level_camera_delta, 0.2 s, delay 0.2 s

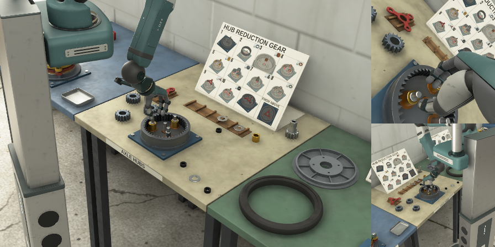R -71 989 1611, 2 100 -2, 67 0 74, 33, tips 15 23 125, 24 71 125, 7 71 125. Base. Camera 1084, 2 54 84, 100 -3 0

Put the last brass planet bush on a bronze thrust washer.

R601498499500523501500t500500500i500501500
